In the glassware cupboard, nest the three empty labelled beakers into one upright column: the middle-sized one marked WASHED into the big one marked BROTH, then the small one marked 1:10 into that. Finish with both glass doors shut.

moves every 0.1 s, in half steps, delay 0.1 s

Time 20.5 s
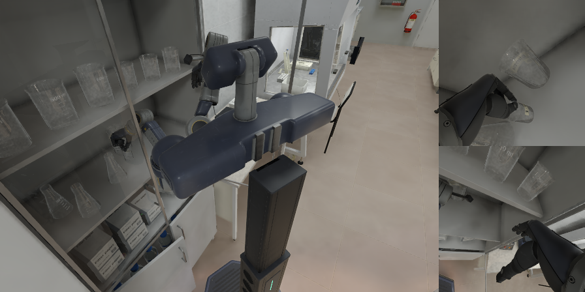C539 R475608481500600500444500583096t515488623i521606624m504606625r487607622l472604602e478613413 L378671464480597489594516470000t515460624i517449625m507456567r490460560l479459554e457676421

hold
Lm500499497l500499498
L504496499
L511484506500500508500r500499499
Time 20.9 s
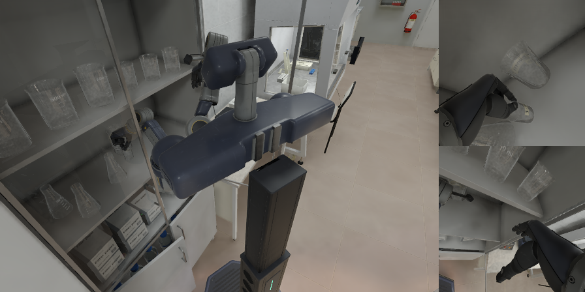C539 R475608481500600500444500583096t515488623i521606624m504606625r487607622l472604602e478613413 L378670464480597489594516470000t515460624i517449625m507456564r490459557l478459552e457675421

L517466514498500518500
L524452523495500523500
L526442532494500529500
L525436538493502533500
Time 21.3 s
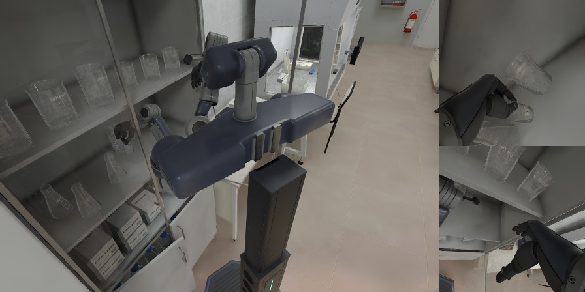C539 R475608481500600500444500583096t515488623i521606624m504606625r487607622l472604602e478613413 L381662468466593487591529469000t515460624i517449625m507455563r490458556l478458551e458675422

L518430541492502535500
L510428539497500534500
L501432535501498533500
L487442534504500529500
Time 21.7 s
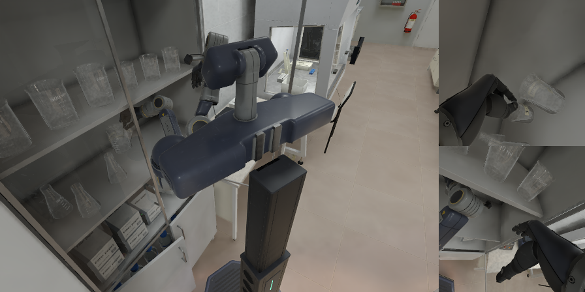C539 R476608481500600500444500583096t515488623i521606624m504606625r487607622l472604602e478613413 L383647477443581483580550467000t515460624i517449625m507455563r490458556l478458551e458672425

L472456533504502521500
L456474533501504513500
L446488533501506506500
L449498528502506500500e481478514
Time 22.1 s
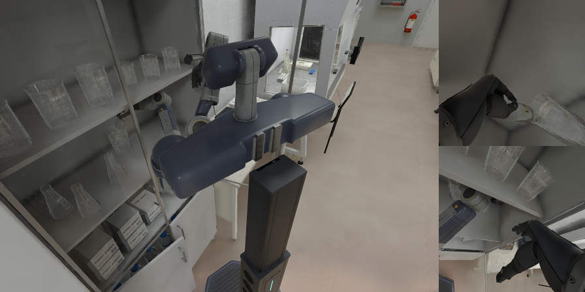C539 R476608481500600500444500583096t515488623i521606624m504606625r487607622l472604602e478613413 L375638485432572485572561467000t515460624i517449625m507455563r490458556l478458551e454668428

L461502520i506526486r499499499
L481502510500504498500
L496500501
hold
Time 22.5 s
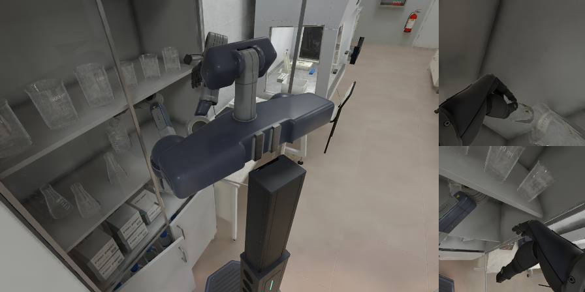C539 R475608481500600500444500583096t515488623i521606624m504606625r487607622l472604602e478613413 L367639490433573488572560465000t515460624i517449625m507455563r490457556l478458551e450664430

hold
L501504494505502497500
L497510493508504491500
L494516490511504488500
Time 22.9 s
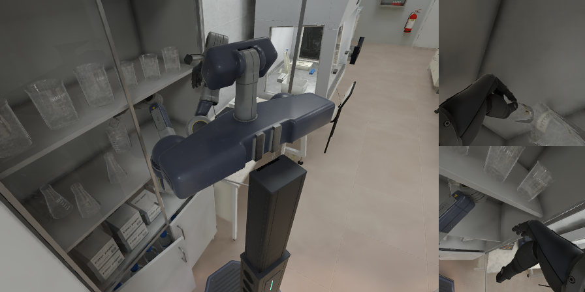C539 R476608481500600500444500583096t515488623i521606624m504606625r487607622l472604602e478613413 L367640489434574490572560465000t515460624i517449625m507455563r490457556l478458551e450664430

L492520490511504488500
L493522492507504485500
L495524495502502482500
L494526499498500481500
